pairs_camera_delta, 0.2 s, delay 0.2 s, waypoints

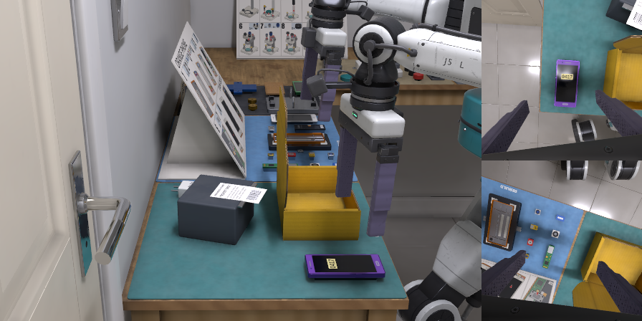R 157 -119 1323, -9 92 39, 17 40 -90, 128. L 183 73 970, -4 92 38, -21 -38 90, 120. Base. Camera 1355, 0 -92 -39

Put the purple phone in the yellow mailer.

R: position x=+0 y=+0 z=+0 | L: position x=-10 y=+39 z=+29 rotation rx=-0.5 ry=+8.8 rz=+9.3 grip=-36
